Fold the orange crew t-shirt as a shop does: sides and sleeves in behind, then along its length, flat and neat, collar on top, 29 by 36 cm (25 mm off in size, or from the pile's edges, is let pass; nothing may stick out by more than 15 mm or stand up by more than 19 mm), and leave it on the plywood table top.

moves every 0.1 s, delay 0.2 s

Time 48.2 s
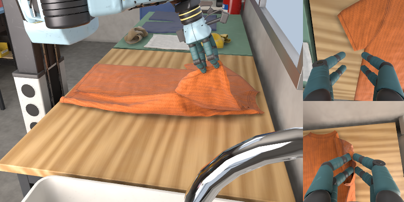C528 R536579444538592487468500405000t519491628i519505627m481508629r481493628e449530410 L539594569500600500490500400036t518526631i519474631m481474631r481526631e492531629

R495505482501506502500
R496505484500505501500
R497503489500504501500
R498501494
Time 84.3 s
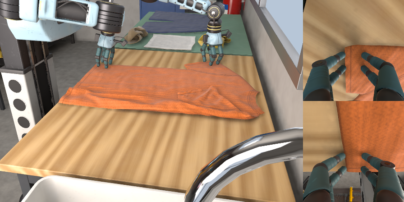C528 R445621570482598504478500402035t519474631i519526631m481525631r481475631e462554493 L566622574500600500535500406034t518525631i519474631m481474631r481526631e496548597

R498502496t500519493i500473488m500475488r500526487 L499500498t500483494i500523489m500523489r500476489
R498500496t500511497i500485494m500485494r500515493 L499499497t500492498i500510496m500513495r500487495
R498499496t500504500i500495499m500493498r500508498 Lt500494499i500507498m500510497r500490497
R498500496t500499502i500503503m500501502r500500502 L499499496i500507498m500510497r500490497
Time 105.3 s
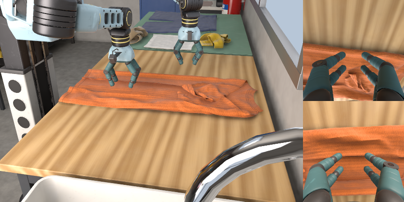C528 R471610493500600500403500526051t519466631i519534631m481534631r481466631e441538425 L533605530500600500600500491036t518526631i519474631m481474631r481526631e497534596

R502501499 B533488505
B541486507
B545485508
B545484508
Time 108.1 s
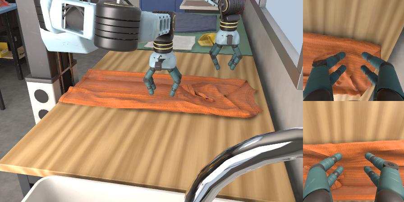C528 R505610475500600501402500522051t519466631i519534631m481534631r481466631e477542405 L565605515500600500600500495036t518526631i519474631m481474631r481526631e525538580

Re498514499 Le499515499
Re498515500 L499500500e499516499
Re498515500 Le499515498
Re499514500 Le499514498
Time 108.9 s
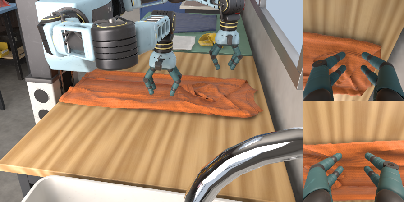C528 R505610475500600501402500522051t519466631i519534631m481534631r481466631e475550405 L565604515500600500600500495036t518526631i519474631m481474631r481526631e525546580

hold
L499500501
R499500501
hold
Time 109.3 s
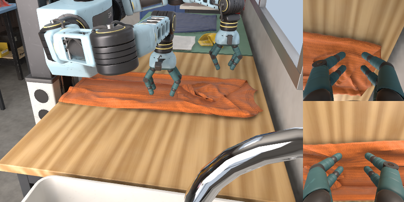C528 R505610475500600500402500522051t519466631i519534631m481534631r481466631e475552405 L565605515500600500600500495036t518526631i519474631m481474631r481526631e524548580

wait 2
R509499501502500500500
R519499501503500499500
R527500501505500499500
R530501501506500498500
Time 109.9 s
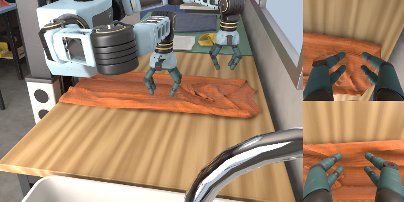C528 R507610475500600502402500521051t519466631i519534631m481534631r481466631e475553405 L565605515500600500600500495036t518526631i519474631m481474631r481526631e524548580

R529503501508500498500
R526504502508500498500
R520506501508501498500
R515507501507501497500
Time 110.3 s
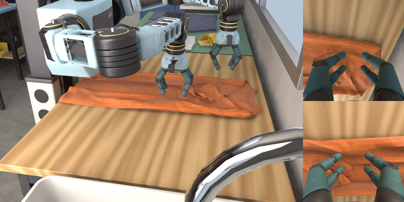C528 R516610476501600508402499521051t519466631i519534631m481534631r481466631e476554406 L565605515500600500600500495036t518526631i519474631m481474631r481526631e524548580

R509508500507501498500
R504508500506500498500
R501509499
R499510497
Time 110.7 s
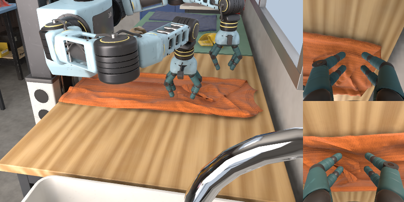C528 R523613476504598518403500522051t519466631i519534631m481534631r481466631e475558404 L565605515500600500600500495036t518526631i519474631m481474631r481526631e524548580

R498511494
R497511492
R496509490
R496507489
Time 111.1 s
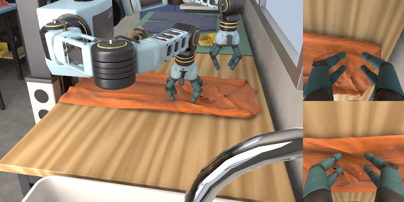C528 R523617475505598520402500522051t519466631i519534631m481534631r481466631e473560403 L565605515500600500600500495036t518526631i519474631m481474631r481526631e524548580

R497504490
R498501492
R499497496
R499493499
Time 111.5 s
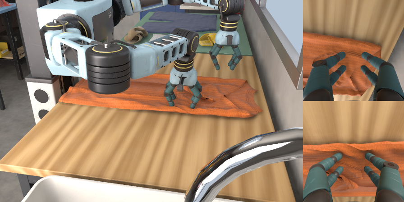C528 R522619471505598520402500522051t519466631i519534631m481534631r481466631e470561401 L565605515500600500600500495036t518526631i519474631m481474631r481526631e524548580

R499485501
R499479502
R499483502
hold
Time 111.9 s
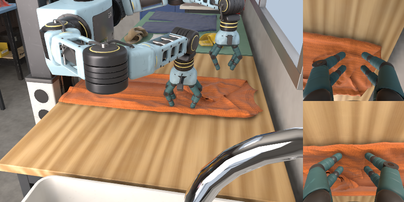C528 R522616470505598520402500522051t519466631i519534631m481534631r481466631e470560400 L565605515500600500600500495036t518526631i519474631m481474631r481526631e524548580

R499497501
hold
hold
R512498500 L492500498499498501500
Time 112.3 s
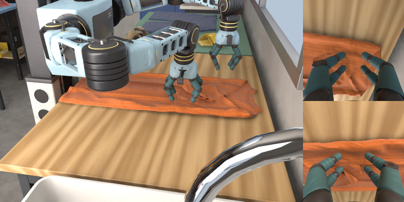C528 R522613471505598520402500522051t519466631i519534631m481534631r481466631e470559401 L565605515500600500600500495036t518526631i519474631m481474631r481526631e524548580

R526497498 L485501495499497502500
R538496497 L480502493498495503500
R544496497e521496519 L477502492498494504500
R546496497 L475503491497493505500
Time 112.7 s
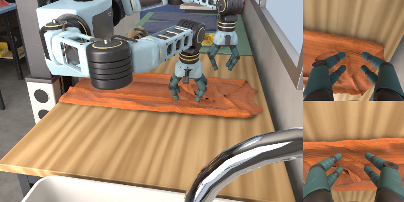C528 R529612470504598520402500522051t519466631i519534631m481534631r481466631e474559403 L561605513498600499600502499036t518526631i519474631m481474631r481526631e524548581

R545497497 L474503490497493505500
R542498497 L474504490497492505500
R538500497 L474505491497492506500
R531501497 L476506491497492506500
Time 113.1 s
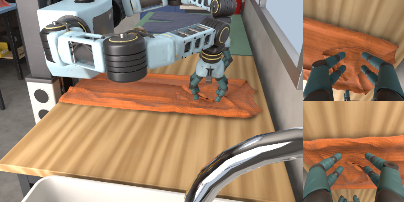C528 R545611468504598520402499522051t519466631i519534631m481534631r481466631e482558411 L553606510493600495599507507036t518526631i519474631m481474631r481526631e524549582

R525503498 L477507491496491506500
R519504499 L479508492496491506500
R513505499 L481508494497491506500
R508504499 L484509495497491506500
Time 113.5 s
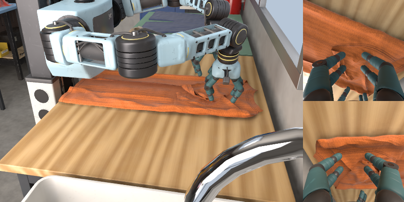C528 R554612467504598520402499522051t519466631i519534631m481534631r481466631e486559416 L545609507488599491598514516036t518526631i519474631m481474631r481526631e524550583

R503505500 L487509496497491506500
R501507498 L489510496497492506500
R499510497 L491510497497492506500
R498511494 L493510498497493505500
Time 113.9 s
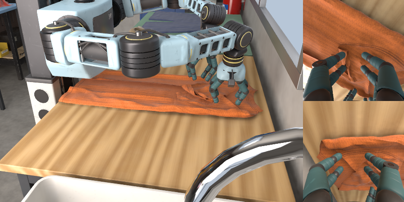C528 R557614467504598520402500522051t519466631i519534631m481534631r481466631e488560418 L540612505481597485594522527036t518526631i519474631m481474631r481526631e524553585

R497511492 L495509499497493504500
R496509490 L497508500497494504500
R496506489 L498507500498495503500
R497504490 L496504499
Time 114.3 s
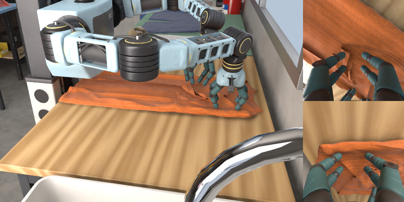C528 R557618464505598520402500522051t519466631i519534631m481534631r481466631e487562416 L538616504477595480590529534036t518526631i519474631m481474631r481526631e524556587

R497501492 L493502498
R498497495 L490500497
R498492498 L489500496
R499485501 L487499495
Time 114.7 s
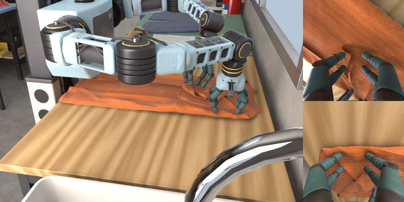C528 R556619461505598520402500522051t519466631i519534631m481534631r481466631e485562414 L536617504476595479588531536036t518526631i519474631m481474631r481526631e524557587

R500479503t500501500i500498500m500498500r500502500 L486499494
R501481502499501500500i500499500m500499500r500501500 L485499493
R502487500498503501500 L485500493
R503493499497504501500t500504499i500494499m500494499r500507499 L484500493
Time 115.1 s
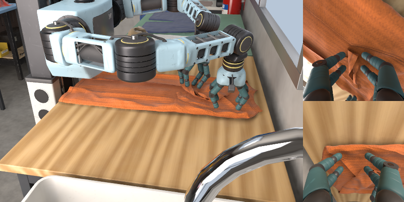C528 R556614461505598520402500522051t519467631i519533631m481533631r481467631e485561415 L532617502476595479588530536036t518526631i519474631m481474631r481526631e524557587

R505495498496505501500t500501500i500499500m500499500r500501500 L484500493
R506496499496505501500t500504500i500494499m500494499r500507499 L483499493
R506496499496506501500t500500501i500499500m500499500r500501500 L483499493
R506496499495506502500t500504499i500494499m500494499r500506499 L483499493e501496495
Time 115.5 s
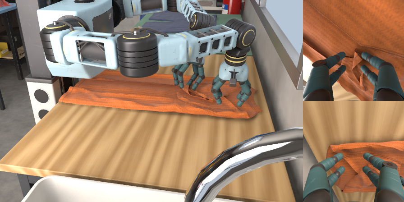C528 R558611460504599516404500528045t519469631i519530631m481530631r481470631e487558417 L526617499476595479588530536036t518526631i519474631m481474631r481526631e525556585

R507496498495506502500t500501500i500500501m500500501r500500501 L484499493e501496495
R508497499495506501500r500499500 L485500493e501497495
R508499499495507501500i500500501m500500501r500499500 L485500494
R508499500495507501500t500501500i500501500m500501500r500499500 L486500494
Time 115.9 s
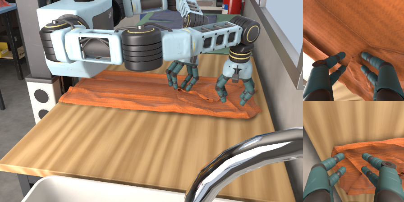C528 R560610460503599511406499534040t519471631i519527631m481527631r481473631e489557420 L521617497476595479588530536036t518526631i519474631m481474631r481526631e525555584

R509500500495506501500t500501500i500499500m500499500r500501500 L487499495
R508500500495506501500t500504500i500494499m500493499r500506499 L489499495
R507501500495505501500t500502500i500498500m500498500r500502500 L490498496
R506501500496505501500t500504500i500493499m500493499r500506499 L492494498
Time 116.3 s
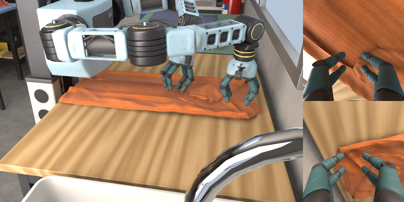C528 R564611459501600504409499542039t519472631i519527631m481527631r481473631e493556427 L516617495476595479588530536036t518526631i519474631m481474631r481526631e525554582

R505502500497504501500t500500501i500501500m500501500r500499500 L494488500
R503501501 L498480503
Rt500499500 L501477504
Rr500498501 L501482504
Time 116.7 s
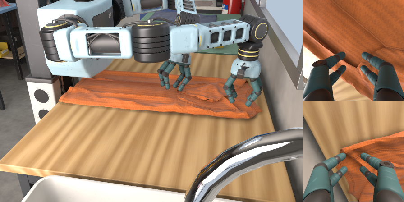C528 R566611459500600501411499546033t519475631i519524631m481524631r481476630e494556431 L514614494476595479588530536036t518526631i519474631m481474631r481526631e525553582

L500490502
hold
hold
hold
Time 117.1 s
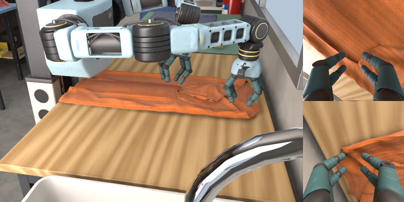C528 R567611459500600500411500547035t519474631i519526631m481525631r481474631e495556432 L515609495476595479588531536036t518526631i519474631m481474631r481526631e524551583

L507499503
L516497507501502499500
L525496510501503498500
L530495512502503497500
L535496512502504496500
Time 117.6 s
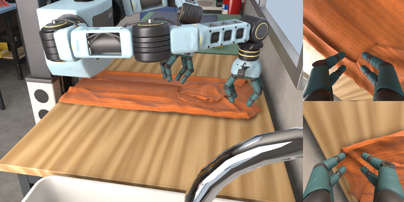C528 R567611459500600500411500547035t519474631i519526631m481525631r481474631e495556432 L517608496476595479588530535036t518526631i519474631m481474631r481526631e524551584

L539496513503504496500
L543497513503505495500
L545497514503505495500
L547498514503505495500
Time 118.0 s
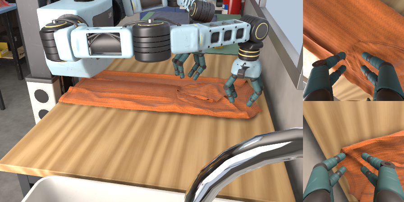C528 R567611459500600500411500547035t519474631i519526631m481525631r481474631e495556432 L532607501479596483591526531036t518526631i519474631m481474631r481526631e524551584

L548499514503505495500
L549501513503505495500
L549502512503505494500
L547503511503505494500
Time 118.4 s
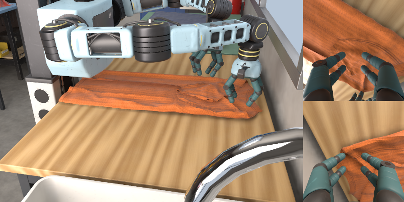C528 R567611459500600500411500547035t519474631i519526631m481525631r481474631e495556432 L547606504482598487594521527036t518526631i519474631m481474631r481526631e525551582

L545504510504505494500
L542504509503505494500
L538505508503506494500
L533506507503505494500
